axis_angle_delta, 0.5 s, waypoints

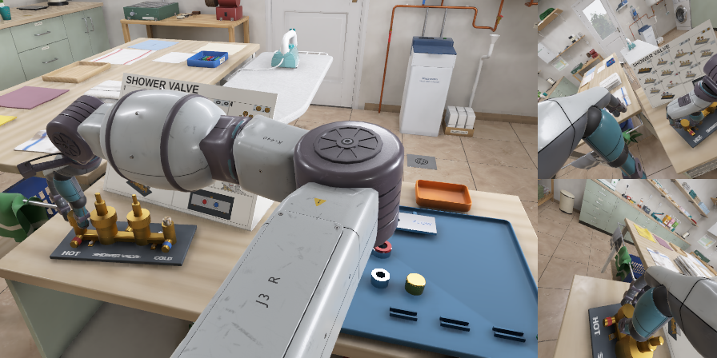R 728 191 67, 1 0 -100, 54 84 0, 21, tips 22 35 153, 34 79 155, 8 75 153. L 673 348 315, 0 0 -100, -100 0 0, 119, tips 21 14 152, 30 -130 154, 6 -130 154. Camera 165 -341 547, 84 19 -51, 22 -98 -1

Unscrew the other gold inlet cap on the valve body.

right position: 0.0 0.1 0.0; rotation: -0.25 0.12 -0.96 1.6; gripper: 2.3; thumb: 0.0 -0.2 -0.1; index: 0.0 0.1 0.0; middle: 0.0 0.1 0.0
left position: 0.0 0.0 0.0
